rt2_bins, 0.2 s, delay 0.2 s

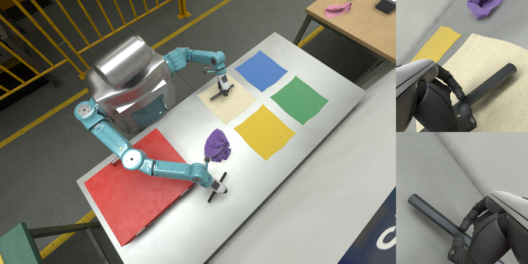R 698 36 32, 0 0 -100, 94 34 0, 3, tips 18 33 106, 19 58 107, 6 45 63. L 267 448 24, 0 0 -100, -99 12 0, 3, tips 18 -33 107, 19 -57 108, 6 -45 63. Base. Camera 742 -74 1039, -33 21 -92, 62 79 -4

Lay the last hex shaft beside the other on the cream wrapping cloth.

0 127 132 128 128 128 128 255 128 128 128 128 128 128 128 128 128 124 130 125 128 128 136 255 128 128 128 128 128 128 128 128 128 128 128 128
